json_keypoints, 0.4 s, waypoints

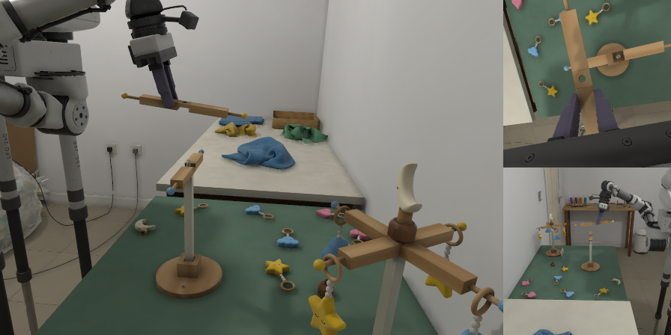R 597 -107 372, 21 15 -97, 18 -98 -12, 21. Base. Camera 913 -747 456, -21 93 -30, 97 23 5
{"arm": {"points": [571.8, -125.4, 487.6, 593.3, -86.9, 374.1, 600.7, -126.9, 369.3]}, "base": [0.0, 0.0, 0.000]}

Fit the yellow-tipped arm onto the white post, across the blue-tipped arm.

{"arm": {"points": [585.9, -166.5, 411.9, 623.2, -149.7, 298.7, 626.6, -169.4, 298.6]}, "base": [-0.3, 0.1, 0.000]}
